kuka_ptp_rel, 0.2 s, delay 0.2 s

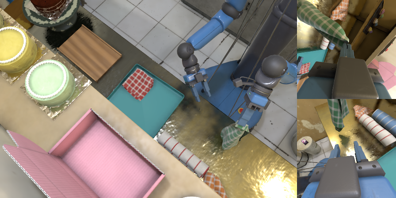R joints 3 -9 108 57 -78 -77, 449 -51 975, 33 80 -50, 94 -34 7, 46. L joints -26 3 139 -31 -98 124, 501 138 1165, 74 20 -64, 56 33 76, 3. Torso joints 776. Base. Camera 863 78 2078, -20 -26 -94, -69 73 -5

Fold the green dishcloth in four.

R: PTP_REL {A1 -4.82, A2 -1.09, A3 -0.61, A4 0.56, A5 8.02, A6 3.68}
R: GRIP(37.1)
L: GRIP(3.7)
